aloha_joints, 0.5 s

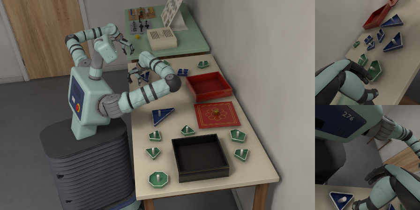R joints 118 49 -70 117 144 -68 -12, 357 45 934, 0 0 -100, -51 86 0, 52, tips 13 7 104, 18 71 106, 3 71 105. L joints 117 118 -99 99 144 -68 -18, 498 475 914, -1 0 -100, -84 55 1, 22, tips 13 -22 104, 18 -57 105, 4 -56 105. Torso joints 102. Base. Camera -230 -1526 1924, 34 75 -57, 88 -46 -7
[2.043, 2.063, -1.720, 1.719, 2.514, -1.190, -0.309, 0.27, 0.013, -0.022, 0.104, 0.018, -0.057, 0.105, 0.004, -0.056, 0.105, 2.055, 0.854, -1.227, 2.043, 2.508, -1.195, -0.202, 0.64, 0.013, 0.007, 0.104, 0.018, 0.071, 0.106, 0.003, 0.071, 0.105, 0.102, 0.000, 0.000, 0.000]

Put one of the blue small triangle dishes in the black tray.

[2.043, 2.065, -1.719, 1.721, 2.514, -1.191, -0.308, 0.27, 0.013, -0.022, 0.104, 0.018, -0.057, 0.105, 0.004, -0.056, 0.105, 1.948, 0.824, -1.324, 2.095, 2.307, -1.072, -0.237, 0.34, 0.013, 0.017, 0.105, 0.018, 0.059, 0.106, 0.003, 0.059, 0.105, 0.102, 0.000, 0.000, 0.000]
